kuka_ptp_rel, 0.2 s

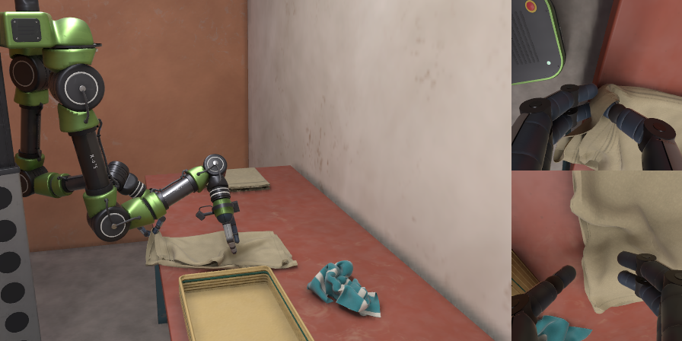R joints 4 2 111 -43 -114 -76, 476 -326 880, 22 -8 -97, 50 86 5, 44, tips 0 -31 146, 12 30 147, -12 30 147. L joints -52 -18 122 -30 -63 -134, 345 -23 844, 15 -11 -98, 97 -19 17, 0, tips 0 5 142, 12 -8 145, -12 -8 145. Torso joints 634. Base. Camera -295 -1588 1539, 54 80 -28, 83 -56 0

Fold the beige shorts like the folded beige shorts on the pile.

R: PTP_REL {A1 1.50, A2 3.94, A3 -4.71, A4 0.29, A5 -0.08, A6 0.24}
R: GRIP(44.0)
L: GRIP(0.1)
